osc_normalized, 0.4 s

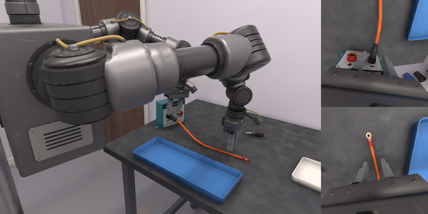R 635 -183 910, -1 0 -100, -95 -30 1, 36. L 602 119 958, -13 6 -99, -99 8 14, 46. Base. Camera -48 -610 1378, 57 73 -38, 79 -62 -1

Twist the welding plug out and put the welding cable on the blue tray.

[0.002, -0.001, -0.172, 0.008, -0.007, -0.015, 0.35, -0.023, 0.012, -0.171, 0.000, 0.000, 0.000, 0.17, 0.000, 0.000, 0.000]
